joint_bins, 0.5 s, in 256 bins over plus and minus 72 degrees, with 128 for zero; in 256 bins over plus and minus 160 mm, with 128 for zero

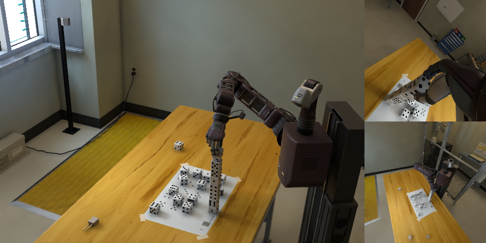R joints 122 42 -93 121 108 -59 19, 388 -10 303, 0 -1 -100, 46 89 0, 32, tips 13 13 104, 20 58 106, 5 58 105, -8 35 47, -18 35 43. Torso joints 608. Base. Camera 661 1537 1261, -7 -88 -47, -100 7 2

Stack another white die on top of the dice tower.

126 129 125 129 128 132 127 56 128 128 128 128 128 128 128 128 128 128 128 128 128 128 128 128 128 128 128
